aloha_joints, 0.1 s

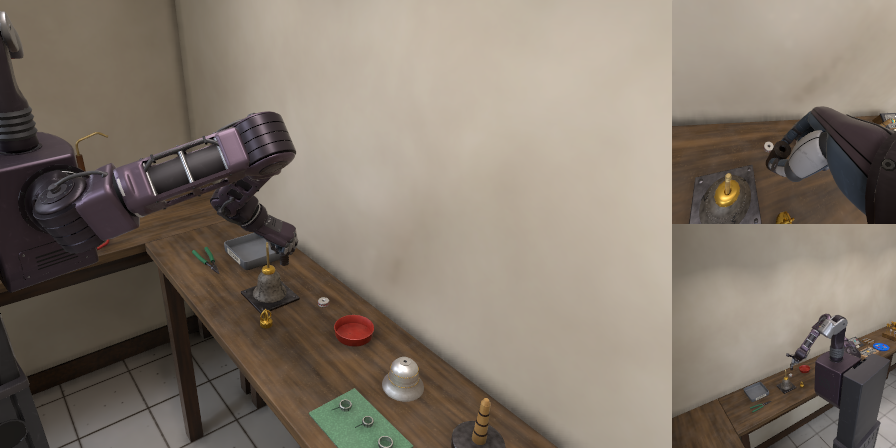R joints 113 29 -139 123 -132 71 -19, 498 -131 161, 25 22 -94, 67 -74 0, 8, tips 13 25 104, 13 53 105, 6 38 53, -8 34 48, -18 34 44. Torso joints 697. Base. Camera -146 -967 768, 62 64 -46, 72 -69 1
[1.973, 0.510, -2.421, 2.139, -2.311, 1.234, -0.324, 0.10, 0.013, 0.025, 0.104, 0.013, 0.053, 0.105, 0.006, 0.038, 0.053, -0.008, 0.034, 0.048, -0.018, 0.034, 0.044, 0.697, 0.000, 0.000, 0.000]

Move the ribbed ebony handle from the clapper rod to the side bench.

[1.861, 0.610, -2.445, 2.103, -2.466, 1.217, -0.344, 0.00, 0.014, 0.039, 0.099, 0.015, 0.039, 0.100, 0.006, 0.038, 0.053, -0.008, 0.035, 0.047, -0.018, 0.035, 0.043, 0.697, 0.000, 0.000, 0.000]
